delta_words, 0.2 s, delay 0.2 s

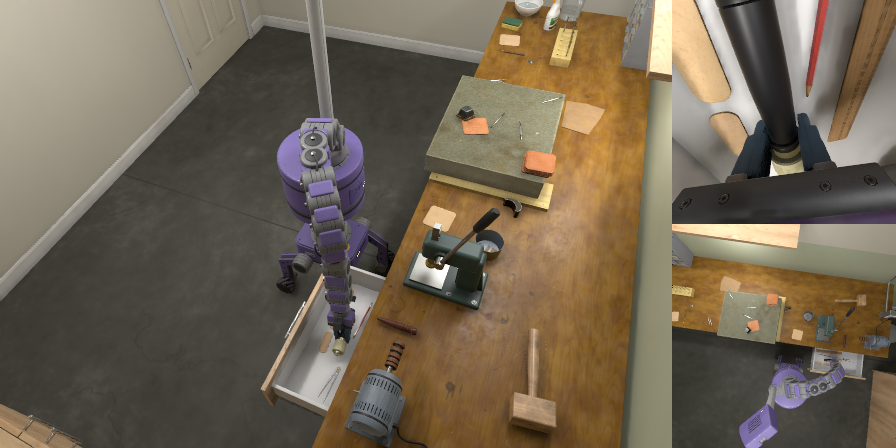R -100 1681 737, -1 92 -38, 95 -11 -29, 32. Base. Camera 2198, -6 79 61, 100 7 0

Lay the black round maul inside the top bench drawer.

R down 10 tipaway 0 close 32 B500500500
